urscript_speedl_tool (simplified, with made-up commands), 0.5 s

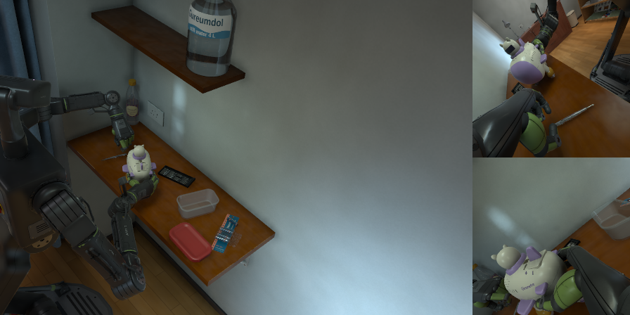R -221 1190 1301, -30 20 93, 95 1 31, 73, tips 15 3 125, 21 93 125, 4 90 125, -12 85 121, -28 104 102. L -343 1229 1502, 1 100 -1, -60 1 80, 11, tips 18 -29 106, 18 -65 108, 6 -44 74, -10 -41 66, -21 -39 60. Base. Camera 1271, 9 62 78, 99 -14 0

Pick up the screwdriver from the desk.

right: speedl(in_tool([0.000, 0.000, 0.000, 0.00, 0.00, 0.00]), a=5)
right: rq_move(100)
right: set_thumb([0.000, 0.000, 0.000])
right: set_index([0.000, 0.000, 0.000])
right: set_middle([0.000, 0.000, 0.000])
right: set_ring([0.000, 0.000, 0.000])
right: set_little([0.000, 0.000, 0.000])
left: speedl(in_tool([-0.007, -0.003, 0.043, 0.01, -0.21, 0.12]), a=5)
left: rq_move(225)
left: set_thumb([0.000, 0.000, 0.000])
left: set_index([0.000, 0.000, 0.000])
left: set_middle([0.000, 0.000, 0.000])
left: set_ring([0.000, 0.000, 0.000])
left: set_little([0.000, 0.000, 0.000])
set_base([0.000, 0.000, 0.000])
